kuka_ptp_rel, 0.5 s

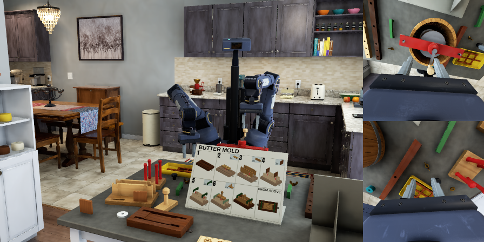R joints 8 46 29 73 -41 75 -4, 567 -171 155, -1 1 -100, 53 -84 -1, 40. L joints -22 34 -8 60 -15 91 15, 539 146 324, 0 -1 -100, -1 -100 1, 56. Torso joints 481. Base. Camera 2261 247 669, -95 -26 -18, -26 97 0

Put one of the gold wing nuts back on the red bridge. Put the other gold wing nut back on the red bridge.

R: PTP_REL {A1 3.00, A2 7.36, A3 -0.83, A4 0.26, A5 -4.85, A6 -6.96, A7 -5.91}
L: PTP_REL {A1 7.94, A2 -11.04, A3 -5.94, A4 7.96, A5 0.11, A6 -1.46, A7 3.53}
